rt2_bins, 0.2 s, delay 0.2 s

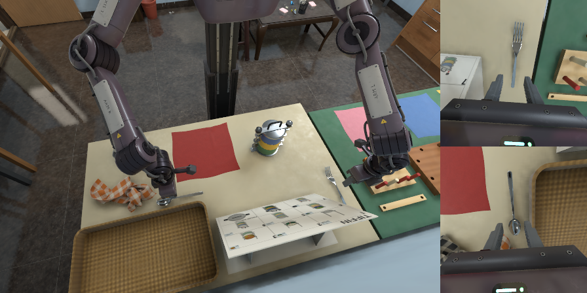R 482 -327 117, 1 0 -100, 100 0 1, 40. L 610 323 116, 0 0 -100, 0 100 0, 40. Base. Camera 762 -223 844, -49 13 -86, 24 97 1

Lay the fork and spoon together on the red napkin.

0 128 128 118 128 128 128 163 128 128 119 128 128 128 163 128 128 128
